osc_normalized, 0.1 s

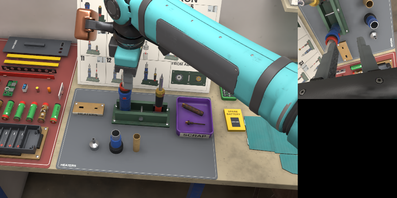R 747 47 213, 0 0 -100, -70 72 0, 32. Camera 291 373 814, 49 -42 -77, -60 -80 5

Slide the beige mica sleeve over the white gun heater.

[-0.058, 0.020, -0.092, -0.003, 0.006, 0.117, 0.39]
